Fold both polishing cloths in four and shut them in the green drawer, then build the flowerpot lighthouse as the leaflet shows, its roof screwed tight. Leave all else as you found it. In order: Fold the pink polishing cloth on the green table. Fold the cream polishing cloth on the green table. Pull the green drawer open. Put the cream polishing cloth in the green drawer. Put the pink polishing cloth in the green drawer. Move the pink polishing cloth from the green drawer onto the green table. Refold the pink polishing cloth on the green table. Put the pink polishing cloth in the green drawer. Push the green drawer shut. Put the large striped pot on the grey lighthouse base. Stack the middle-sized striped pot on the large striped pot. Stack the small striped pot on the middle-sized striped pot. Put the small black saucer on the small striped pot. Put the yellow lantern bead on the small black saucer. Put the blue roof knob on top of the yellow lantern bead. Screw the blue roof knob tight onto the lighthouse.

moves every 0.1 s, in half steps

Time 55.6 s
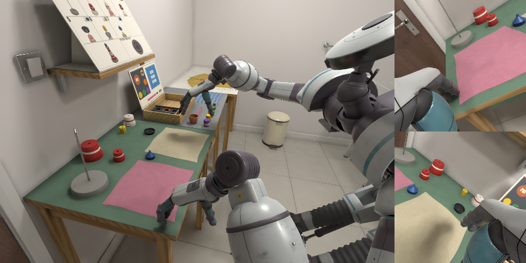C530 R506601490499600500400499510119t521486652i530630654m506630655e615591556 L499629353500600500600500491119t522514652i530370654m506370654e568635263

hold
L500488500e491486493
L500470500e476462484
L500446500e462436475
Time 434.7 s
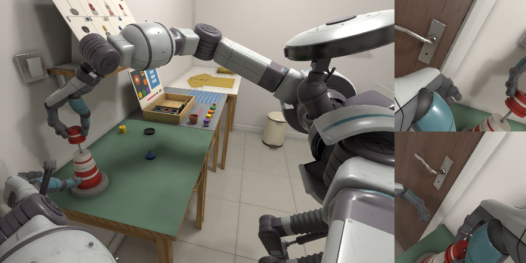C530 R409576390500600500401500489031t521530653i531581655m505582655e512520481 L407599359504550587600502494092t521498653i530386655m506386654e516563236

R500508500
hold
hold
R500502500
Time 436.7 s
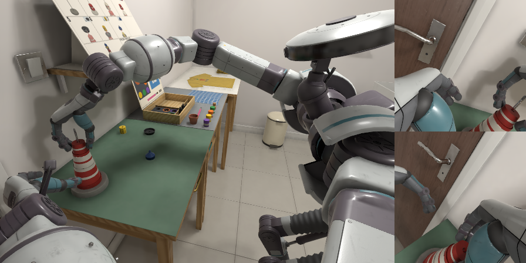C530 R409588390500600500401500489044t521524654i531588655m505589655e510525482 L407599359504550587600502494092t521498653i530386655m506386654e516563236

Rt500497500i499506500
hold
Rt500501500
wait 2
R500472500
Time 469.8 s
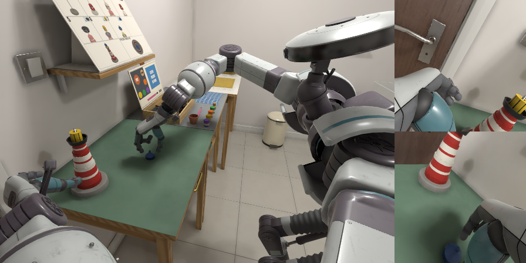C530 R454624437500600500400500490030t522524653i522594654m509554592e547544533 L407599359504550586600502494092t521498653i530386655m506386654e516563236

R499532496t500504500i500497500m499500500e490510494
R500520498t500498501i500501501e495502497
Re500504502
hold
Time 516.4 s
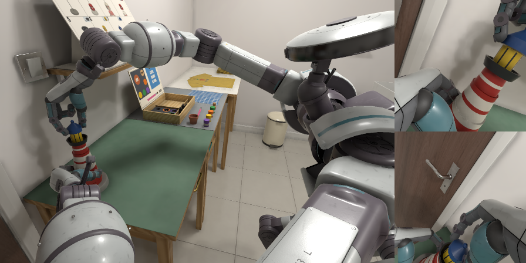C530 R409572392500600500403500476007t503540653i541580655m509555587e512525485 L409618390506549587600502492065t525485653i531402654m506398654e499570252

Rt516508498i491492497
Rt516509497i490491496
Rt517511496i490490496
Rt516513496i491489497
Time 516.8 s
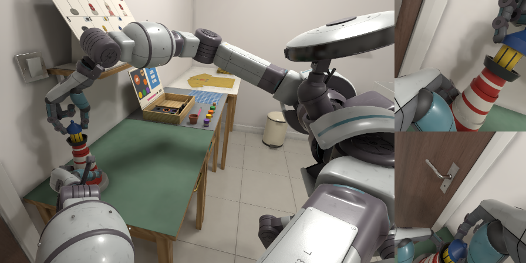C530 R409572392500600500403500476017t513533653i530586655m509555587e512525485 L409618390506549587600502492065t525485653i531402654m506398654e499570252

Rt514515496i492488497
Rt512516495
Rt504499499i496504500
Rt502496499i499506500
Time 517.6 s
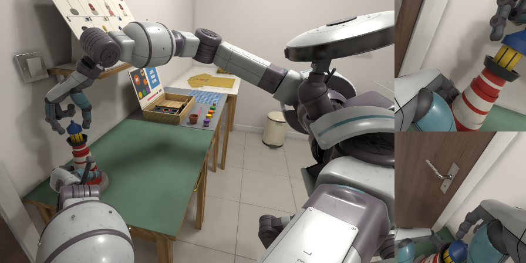C530 R409572392500600500403500476023t509529653i535591655m509555587e512525484 L409618390506549587600502492065t525485653i531402654m506398654e499571252

Rt484512500i516489500
Rt495513500i506489499
Rt507515500i496486498
Rt512516499i491485497
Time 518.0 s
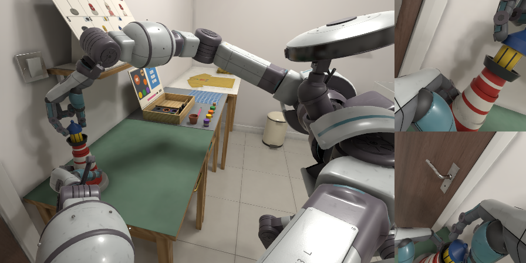C530 R409572392500600500403500476004t500542653i544578654m509555587e512525484 L409618390506549587600502492065t525485653i531402654m506398654e499571252

Rt513509500i493490498
Rt513508500i493491498
Rt514508499i493492497
Rt514509498i491492496
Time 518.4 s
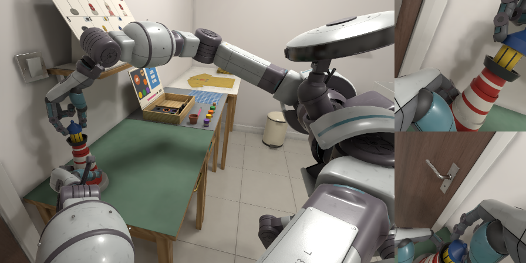C530 R409572392500600500403500476009t504539654i540581655m509555587e512525485 L409618390506549587600502492065t525485653i531402654m506398654e499570252

Rt516509497i490492496
Rt517510496i490491496
Rt516512496i490490497
Rt515514496i492488497
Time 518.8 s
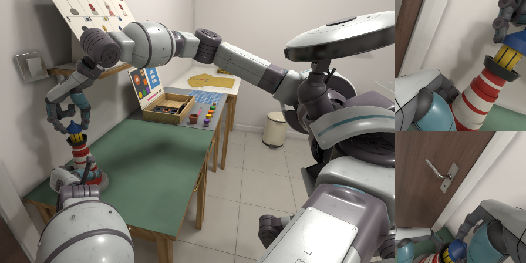C530 R409572392500600500403500476018t515532653i528586654m509555587e512525485 L409618390506549587600502492065t525485653i531402654m506398654e499570252

Rt513516495i494487497
Rt505500499i496503500
Rt502497499i498506500
Rt500496499i500506500
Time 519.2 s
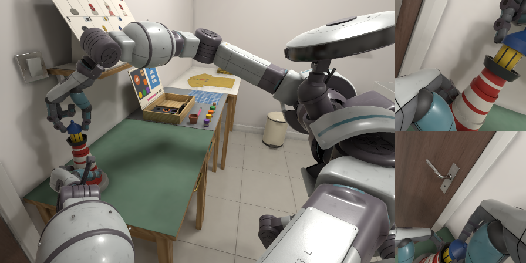C530 R409572392500600500403500476023t521529653i522591655m509555587e512525485 L409618390506549587600502492065t525485653i531402654m506398654e499570252

Rt494498500i505504500
Rt485502500i514499500
Rt478508500i520492500
Rt480512500i519489500
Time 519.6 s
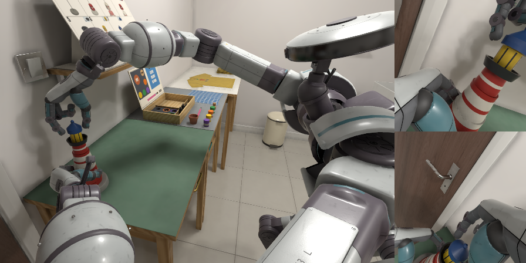C530 R409572392500600500403500476020t504532653i539589655m509555587e512525484 L409618390506549587600502492065t525485653i531402654m506398654e499571252

Rt490512500i510489500
Rt502514500i499487499
R496504501t511516499i493485497
Rt514510500i492488497
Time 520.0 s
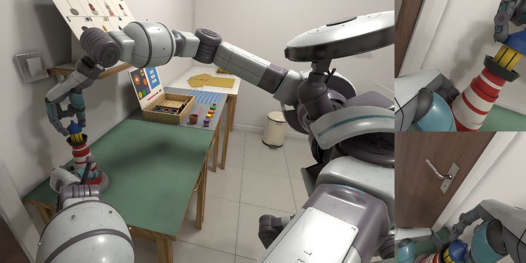C530 R409572392500600500403500476003t500543653i543578655m509555587e512525484 L409618390506549587600502492065t525485653i531402654m506398654e499571252

Rt513508500i493491497
Rt514507500i493491497
Rt514508499i492491497
Rt515509497i491491496
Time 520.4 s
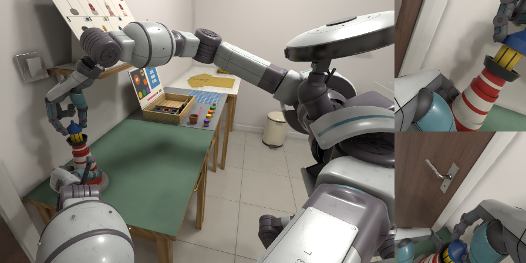C530 R409572392500600500403500476010t505538654i539582655m509555587e512525485 L409618390506549587600502492065t525485653i531402654m506398654e499571252

Rt516510496i489491496
Rt517511496i490490496
Rt516513496i491489497
Rt514515496i493487497
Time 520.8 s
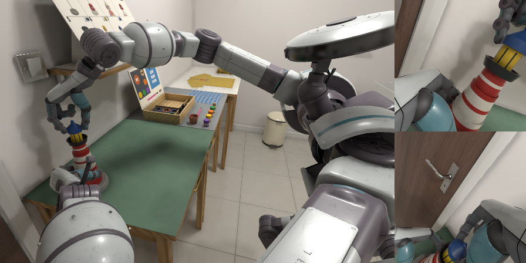C530 R409572392500600500403500476019t517532653i526587655m509555587e512525485 L409618390506549587600502492065t525485653i531402654m506398654e499570252

Rt506500499i494502500
Rt503498499i497504500
Rt501496499i499506500
Rt498497500i503505500
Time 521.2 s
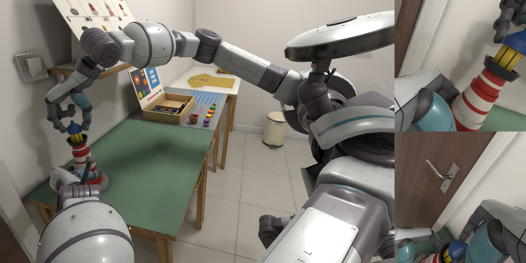C530 R409572392500600500403500476024t521529652i522592655m509555587e512525485 L409618390506549587600502492065t525485653i531402654m506398654e499571252

Rt489500500i511501500
Rt481506500i519495500
Rt478511500i520490500
Rt485512500i513489500
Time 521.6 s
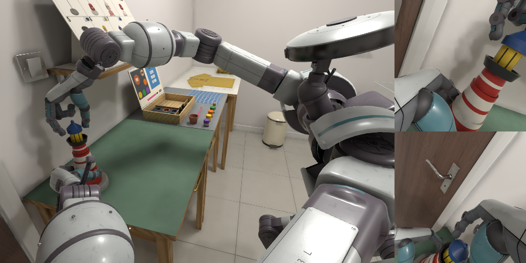C530 R409572392500600500403500476017t500534653i543587655m509555587e512525484 L409618390506549587600502492065t525485653i531402654m506398654e499571252

Rt497513500i503488499
Rt509515499i495486497
Rt513516499i492485496
Rt513509500i493490497
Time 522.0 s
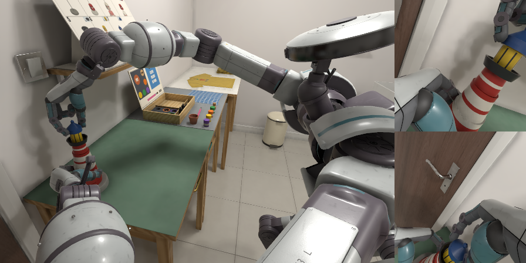C530 R409572392500600500403500476004t500543653i543579654m509555587e512525485 L409618390506549587600502492065t525485653i531402654m506398654e499571252

Rt514508500
Rt514507499i492491497
Rt515508498i491491497
Rt516509497i490491497
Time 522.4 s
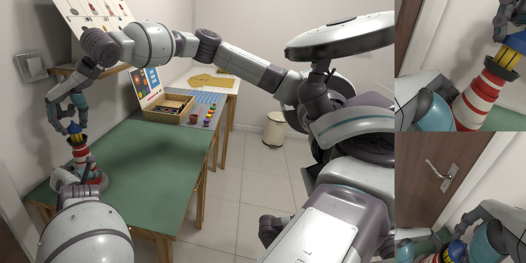C530 R409572392500600500403500476012t506537653i537583655m509555587e512525485 L409618390506549587600502492065t525485653i531402654m506398654e499570252

Rt517511496i490491496
Rt516513496i490489497
Rt515514496i492488497
Ri494487497
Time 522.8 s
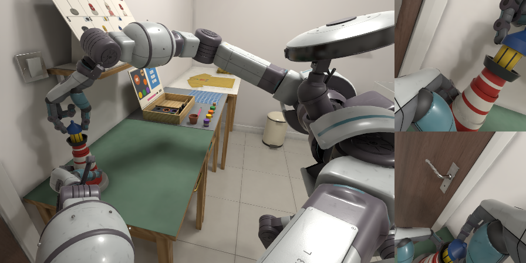C530 R409572392500600500403500476019t519532654i525587655m509555587e512525485 L409618390506549587600502492065t525485653i531402654m506398654e499570252

Rt504499499i496503500
Rt501496499i498506500
Rt499496499i501506500
Rt492498500i507503500
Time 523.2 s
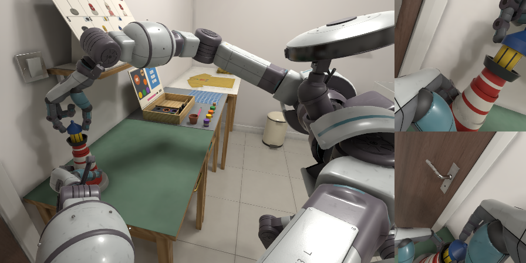C530 R409572392500600500403500476025t521528653i523592655m509555587e512525485 L409618390506549587600502492065t525485653i531402654m506398654e499571252

Rt484503500i516498500
Rt479509500i521492500
Rt482512499i518490500
Rt492513500i507489500
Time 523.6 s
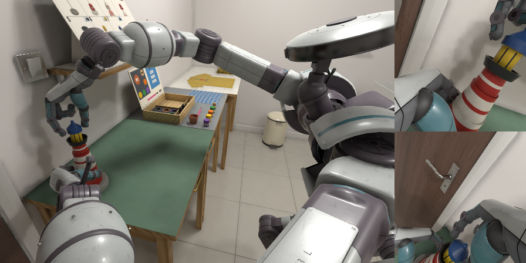C530 R409572392500600500403500476013t498536653i545585655m509555587e512525484 L409618390506549587600502492065t525485653i531402654m506398654e499571252

Rt504514500i497487498
Rt512516500i492484497
Rt514509500i493489497
hold
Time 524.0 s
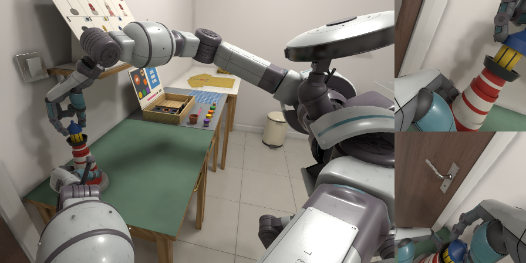C530 R409572392500600500403500476005t501542653i543579655m509555587e512525485 L409618390506549587600502492065t525485653i531402654m506398654e499571252

Rt514507500i492491497
Rt514508498i491491496
Rt516509497i490491496
Rt516510496i490491496
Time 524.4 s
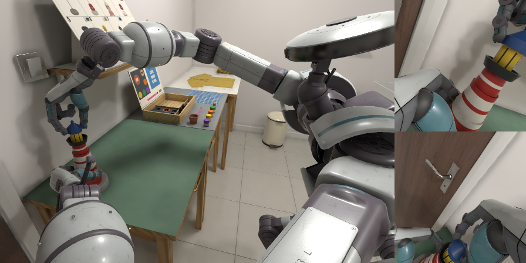C530 R409572392500600500403500476013t508536653i535584655m509555587e512525485 L409618390506549587600502492065t525485653i531402654m506398654e499571252

Rt516511496i490489496
Rt515513496i491488497
R498502499t513515496i493487497
Rt506500499i495503500
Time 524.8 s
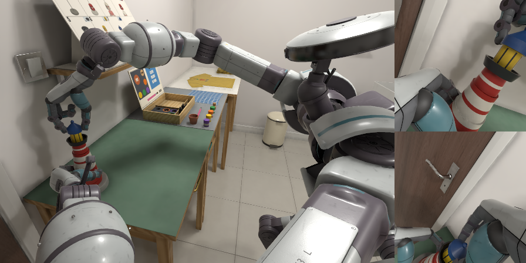C530 R409572392500600500403500476019t520532653i523587654m509555587e512525485 L409618390506549587600502492065t525485653i531402654m506398654e499570252

Rt503497499i498505500
Rt501496499i500506500
Rt496497500i504504500
Rt487501500i513500500
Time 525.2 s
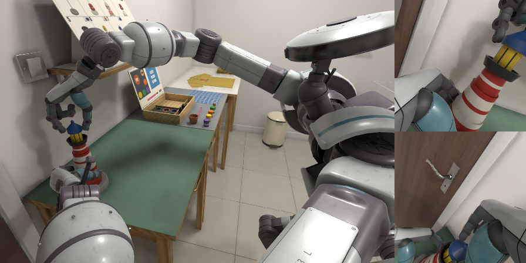C530 R409572392500600500403500476026t520528652i524593655m509555587e512525485 L409618390506549587600502492065t525485653i531402654m506398654e499571252

Rt479507500i519494500
Rt479511500i520489500
Rt488512500i512489500
Rt500513500i501488499
